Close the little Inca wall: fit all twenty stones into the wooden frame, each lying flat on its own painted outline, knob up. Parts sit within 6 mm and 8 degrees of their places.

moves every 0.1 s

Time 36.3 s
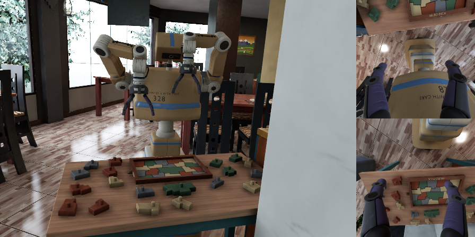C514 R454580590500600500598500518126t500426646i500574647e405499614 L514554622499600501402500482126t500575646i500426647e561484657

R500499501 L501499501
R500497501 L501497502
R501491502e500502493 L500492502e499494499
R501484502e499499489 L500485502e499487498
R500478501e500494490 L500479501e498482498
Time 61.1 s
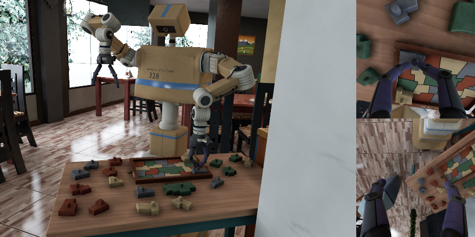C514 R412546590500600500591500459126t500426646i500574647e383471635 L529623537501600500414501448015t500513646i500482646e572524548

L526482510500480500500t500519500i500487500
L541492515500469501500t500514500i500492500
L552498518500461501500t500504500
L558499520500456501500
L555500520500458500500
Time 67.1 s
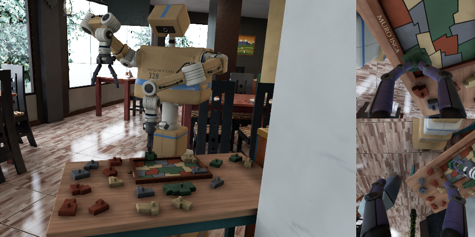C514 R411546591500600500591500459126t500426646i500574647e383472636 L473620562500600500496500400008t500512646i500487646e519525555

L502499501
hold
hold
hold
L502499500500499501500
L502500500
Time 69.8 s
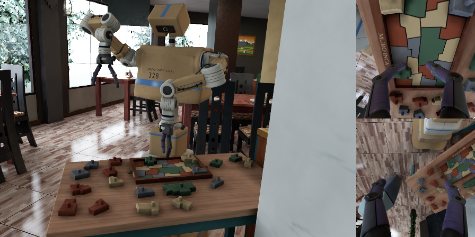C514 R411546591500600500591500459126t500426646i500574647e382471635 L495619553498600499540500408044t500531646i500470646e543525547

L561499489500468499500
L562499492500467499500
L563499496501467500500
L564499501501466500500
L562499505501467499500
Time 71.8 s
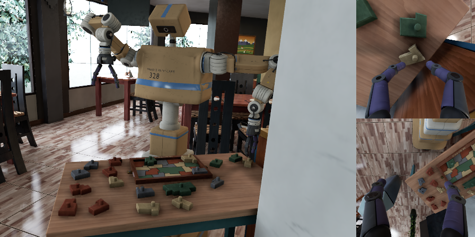C514 R412546590500600500591500459126t500426646i500574647e383472635 L598621578500600500563500578045t500531646i500470646e626513605

L499498501
Lt500496500i500504500
L499500501
L499503501t500496500i500504500
L499506500t500496500i500504500
L499509500t500496500i500504500
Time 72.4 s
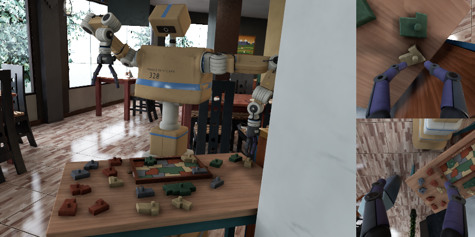C514 R412545590500600500591500459126t500426646i500574647e383472635 L598622578500600500563500577037t500527646i500474646e626513603

L500510501t500496500i500504500
L500510501t500496500i500504500
L499508501t500496500i500504500
L499506501t500496500i500504500
L499503501t500496500i500504500
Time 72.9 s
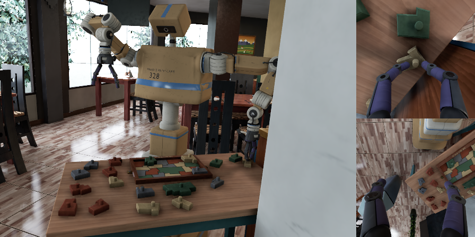C514 R412546590500600500591500459126t500426646i500574647e383472635 L598629578500600500563500578024t500520646i500480646e625515599

L500501502t500496500i500504500
L500500501t500496500i500504500
Lt500496500i500504500
Lt500496500i500504500
Lt500496500i500504500
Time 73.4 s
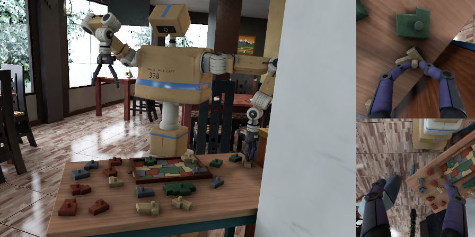C514 R412546590500600500591500459126t500426646i500574647e383472635 L598629578500600500563500577014t500515646i500484647e625515599

Lt500501500i500501500
Lt500496498i500507497
L500500501t500495498i500508497
L500498501i500508497
L499494501t500495499i500508498
L499488501t500494498i500509497
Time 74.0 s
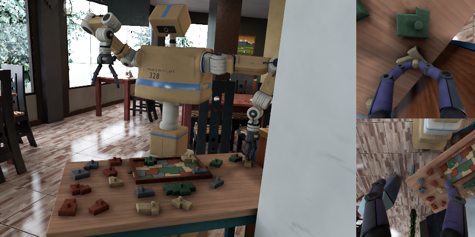C514 R412546590500600500591500459126t500426646i500574647e383472635 L598629578500600500563500577010t500513645i500487646e625515599

L496478499t500493497i500510496
L491470494500502500500t500495498i500508497
L480472484500505500500t500494498i500509496
L468479474500508499500t500493498i500511496
L457489468500511499500t500492497i500513495
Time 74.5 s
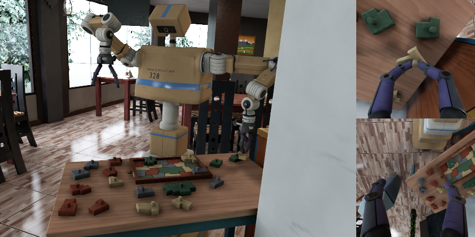C514 R412545590500600500591500459126t500426646i500574647e383472635 L587616569500600500570500571009t500513645i500487646e624514596

L450495465500513500500t500491496i500515493
L445497465500514500500t500489495i500517492
L444498469500513500500i500518492e460511441
L444498473499513500500t500489495
L442497474499514500500
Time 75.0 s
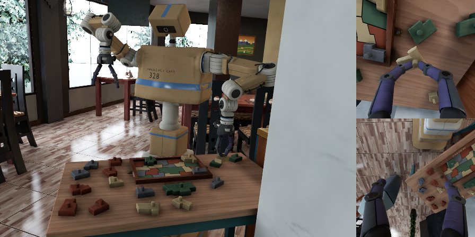C514 R412546590500600500591500459126t500426646i500574647e383472635 L557616552500600500586500551008t500512645i500488646e605521566

L440498478500513500500
L439498481500513500500
L438498484499513501500e441497470
L436497487499514501500e437493475
L437497490499514500500e436496482
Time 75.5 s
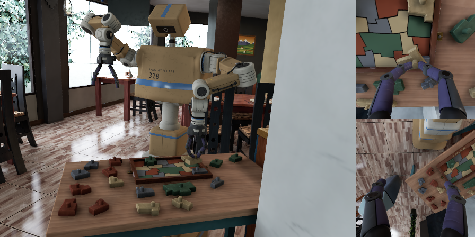C514 R412545590500600500591500459126t500426646i500574647e383471635 L523616543500600501596499528008t500512645i500488646e573522548

L436497493499513500500
L437497497500513501500
L436498500500513501500
L437498503499513500500
L438498505499513500500
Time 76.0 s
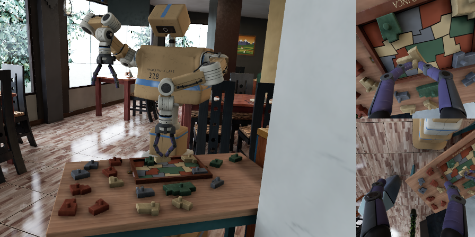C514 R411546590500600500591500459126t500426646i500574647e383471636 L487616543501600501600499503008t500512645i500488646e537523548

L445501507499512501500
L453504507499510501500
L470507505499506501500
L486508503499503501500
L497505501
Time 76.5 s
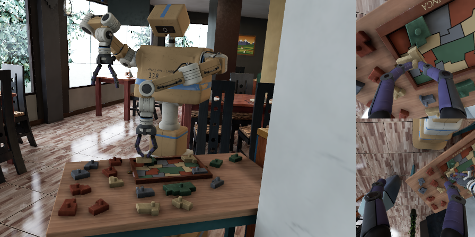C514 R411546591500600500591500459126t500426646i500574647e383471636 L469620546500600500599500490008t500512645i500488646e516525557

L500500501500501501500
L501498501
hold
hold
L502499500499498501500
L502500500499497502500
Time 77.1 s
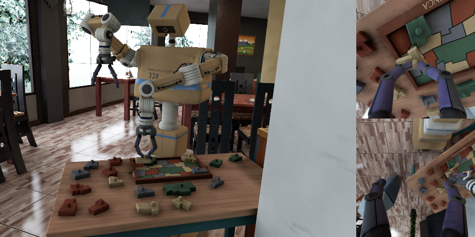C514 R411546591500600500591500459126t500426646i500574647e383471636 L469620545499600500600501490008t500512645i500488646e516526557

L502503501
L502505501500498501500
L502508501
L502510501
L501510501
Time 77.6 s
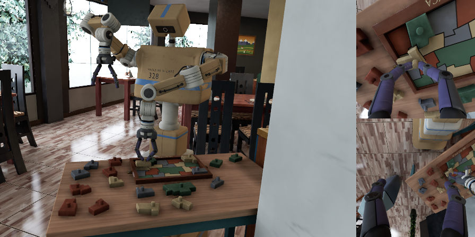C514 R411546591500600500591500459126t500426646i500574647e383471636 L469624545498600499600502493008t500512645i500488646e517529557

L500508501
L500505501
L501502501
L501500501
hold
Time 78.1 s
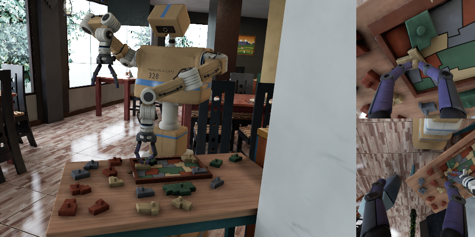C514 R411546591500600500591500459126t500426646i500574647e383471636 L469628545498600499600502493008t500512645i500488646e516531559

hold
hold
Lt500494498i500509497
L502497501t500499500i500501500
L502494501t500502500i500498500
L502489501t500504500i500496500e500491498
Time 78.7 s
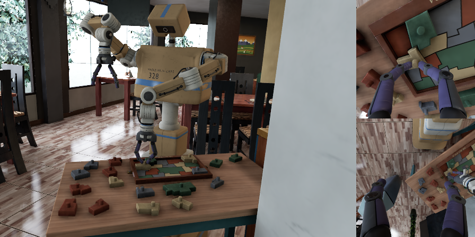C514 R411546591500600500591500459126t500426646i500574647e383471636 L469626545498600499600502493012t500514646i500485647e516531558

L504482500499502500500t500511500i500490500
L508478499500505500500t500518500i500484500
L520482495500513500500t500514500i500487500
L533490491500522500500
L546496486500531499500
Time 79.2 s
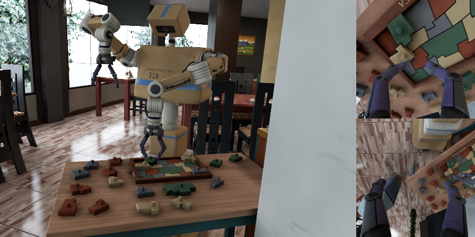C514 R411546591500600500591500459126t500426646i500574647e382471635 L479619542497600499595502467044t500531646i500471646e525523552

L554498484501537499500
L556499484501539499500
L558499483500540499500e541483492
L557498483500540499500e537484495
L558498483500541498500e537489498
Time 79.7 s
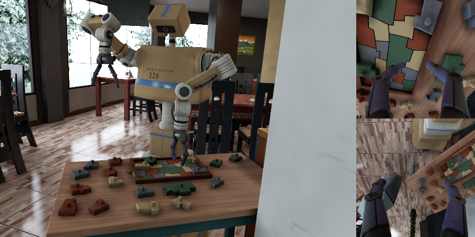C514 R411546591500600500591500459126t500426646i500574647e382471636 L510618531498600501548502412045t500531646i500470646e549515545

L557499484499541499500e541499500
L557499483499540499500e541502503
L557499483500540499500e538502507
L554498484500539499500e534503508
L549499486499535499500e529504508
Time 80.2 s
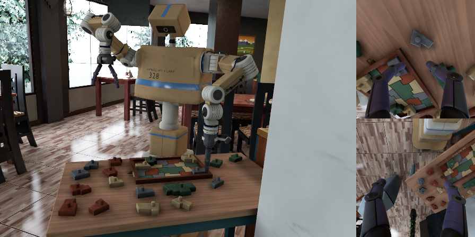C514 R412546590500600500591500459126t500426646i500574647e383472636 L541619521499600501475501403045t500531646i500470646e572515547

L539500489499529499500e520504507
L524503494499518499500e510506504
L512505498499509500500e503507500
L504503500500504500500e499504500
Le497503499
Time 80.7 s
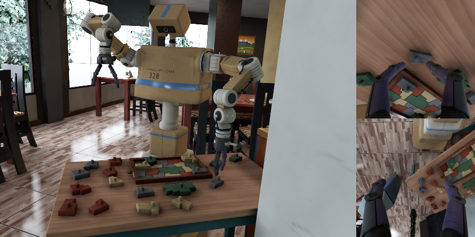C514 R412546590500600500591500459126t500426646i500574647e383472635 L550621518500600501453500412045t500531646i500470646e579517550

hold
hold
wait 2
L498498502
L497498502
hold
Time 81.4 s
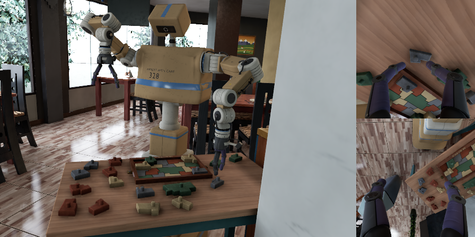C514 R412546590500600500591500459126t500426646i500574647e383471635 L549621518500600500453500412045t500531646i500470646e579517549

hold
L500500501t500497500i500503500
L500503501t500496500i500505500
L500506501
L500508501t500496500i500505500
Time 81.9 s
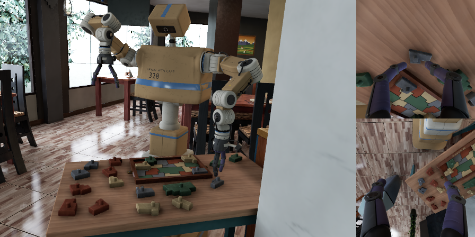C514 R412545590500600500591500459126t500426646i500574647e383471635 L549623518500600501453500412038t500528646i500474646e578518549

L500509501t500496500i500504500
L500510502t500496500i500504500
L500508502t500496500i500504500
L500506501t500496500i500504500
L500503501t500496500i500504500
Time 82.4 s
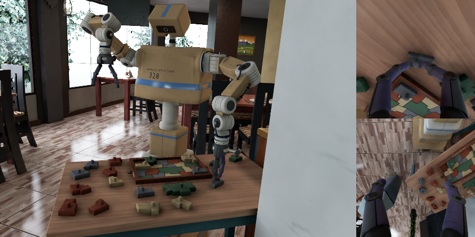C514 R412545590500600500591500459126t500426646i500574647e383471635 L550628518500600501453500412026t500522646i500479646e577522549

L500501501t500496500i500504500
Lt500496500i500504500
Lt500496500i500504500
Lt500496500i500504500
Lt500496500i500504500
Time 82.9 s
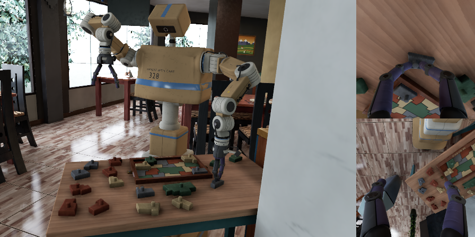C514 R412545590500600500591500459126t500426646i500574647e383471635 L550629518500600500453500412012t500515646i500486646e577522549

Lt500496500i500499500
Lt500499500i500499500
Lt500497499i500507498
L499497502t500493496i500515494
L499494502t500489495i500520492
L499489501i500517492
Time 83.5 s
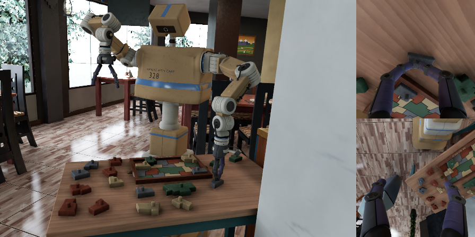C514 R412546590500600500591500459126t500426646i500574647e383471635 L549629518500600500453500412009t500513645i500488646e577522549

L497479503499501500500t500488495i500517493
L492470507499503500500
L482472516500506500500
L469478524501510499500
L459487531501514499500
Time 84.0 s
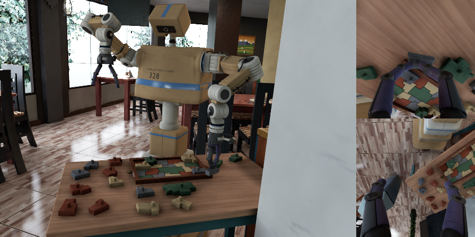C514 R412545590500600500591500459126t500426646i500574647e383471635 L544618523500600500447499415008t500513645i500488646e578515549

L453495536500516500500e473498491
L450498539500517500500e464498490
L449498539500517500500
L450498538501517500500
L452499537501516500500
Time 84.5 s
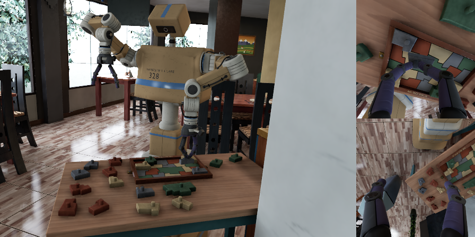C514 R412545590500600500591500459126t500426646i500574647e383471635 L515616545500600500421500438008t500513645i500488646e559515545

L457502534500514501500
L464505528500512501500
L477507519500508500500
L488508510500504500500
hold
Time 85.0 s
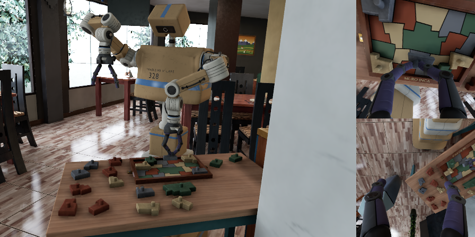C514 R411546591500600500591500459126t500426646i500574647e383471635 L499619558500600500411500454008t500513645i500488646e541519546

L500500501
hold
hold
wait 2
L502499500
hold
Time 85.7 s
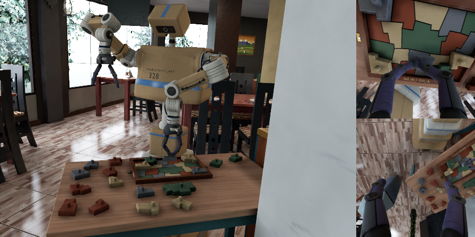C514 R411546591500600500591500459126t500426646i500574647e383472636 L499620557500600500411500454008t500513645i500488646e542519546

hold
L501498501
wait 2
L501499501500501501500
L501501501500501502500
L501503501
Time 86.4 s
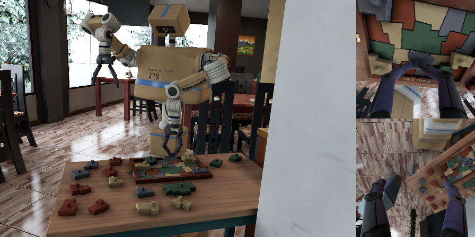C514 R411546591500600500591500459126t500426646i500574647e383471635 L499620557499600500411499455008t500513645i500488646e543520546

L500505502501500501500
L500509502
L501511501
L500510501
L500508501
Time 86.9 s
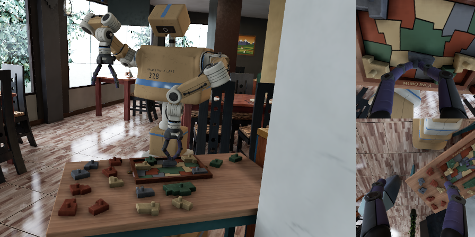C514 R411546590500600500591500459126t500426646i500574647e383472635 L499626558498600501411499455008t500513645i500488646e543524547

L501505501
L501502500
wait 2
Lt500491497i500513495
L500498501t500497499i500505499
L500495501t500501500i500499500
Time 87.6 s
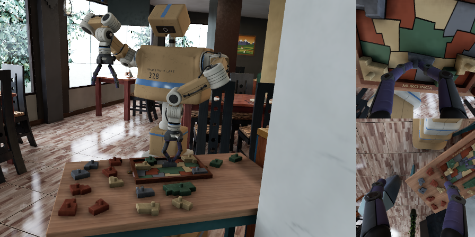C514 R411546591500600500591500459126t500426646i500574647e383472635 L499627557498600501411499454009t500513645i500488646e543525547

L501490501t500503500i500497500
L504482500t500505500i500495500
L509477499499499500500t500517500i500482500e510481497
L521483494500498500500t500515500i500484500
L534491488500496500500i500488500
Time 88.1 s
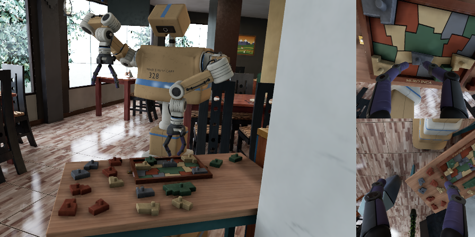C514 R411546591500600500591500459126t500426646i500574647e383471635 L504619556498600500412498453037t500528646i500474647e548518546

L547496483500494500500t500503500
L554498481500494499500
L558499480500494499500
L558499481500494499500
L557499480500493499500
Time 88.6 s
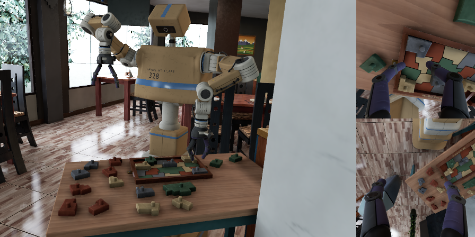C514 R412546590500600500591500459126t500426646i500574647e383472636 L529619546498600500417499444045t500531646i500470647e577516549

L557499480500493499500
L557499480500493499500
L558498480500493499500
L556498481500494500500
L557499480500494499500e523507519
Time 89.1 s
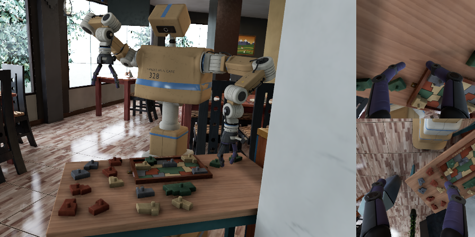C514 R412545590500600500591500459126t500426646i500574647e383472635 L564619532498600501426499433045t500531646i500470647e598515559

L557499480499493499500e517507514
L556498481499493499500
L556498481500493499500
L555498481500494499500
L548499483499495499500
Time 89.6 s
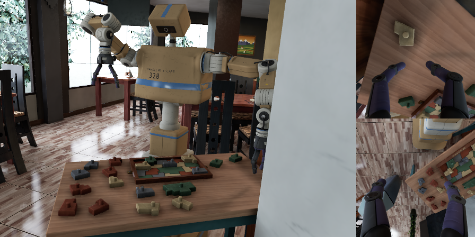C514 R412546590500600500591500459126t500426646i500574647e382472636 L595619520499600501434500424045t500531646i500470647e604518564

L540500485499495499500
L525503491
L512504496
L504503499499499499500
hold
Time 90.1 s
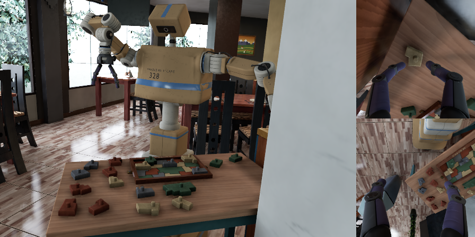C514 R412546590500600500591500459126t500426646i500574647e382472636 L608621515499600500438500422045t500531646i500470647e600521561

L499498502
hold
Lt500495500i500505500
L499500501
L499503502i500505500
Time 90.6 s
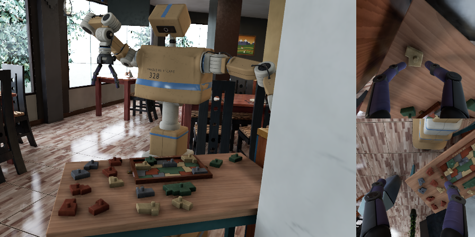C514 R412545590500600500591500459126t500426646i500574647e382472636 L608621515500600500438500421038t500527646i500473647e600521561

L499506502t500495500i500505500
L498508502i500505500
L498509502t500496500i500505500
L499509501t500496500i500505500
L500508502t500496500i500505500
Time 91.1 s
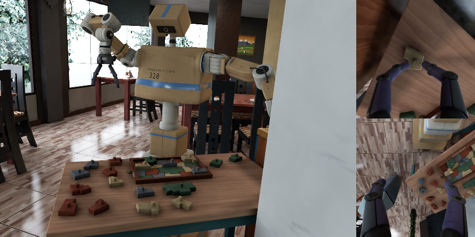C514 R412545590500600500591500459126t500426646i500574647e382472636 L607627515500600500438500421025t500521646i500479647e598524560

L499506502t500496500i500505500
L499503501t500496500i500505500
L499501501t500496500i500505500
Lt500496500i500505500
Lt500496500i500505500
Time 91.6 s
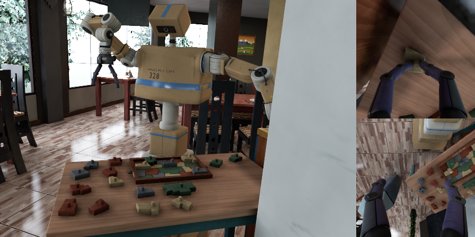C514 R412545590500600500591500459126t500426646i500574647e382472636 L607629515500600500438500421013t500516646i500486647e597526560

Lt500501500i500505500
L500499502t500499500i500501500
Lt500494498i500508497
Lt500487495i500513494
L500498502t500485494i500518491
L499497502
L499493501i500519491
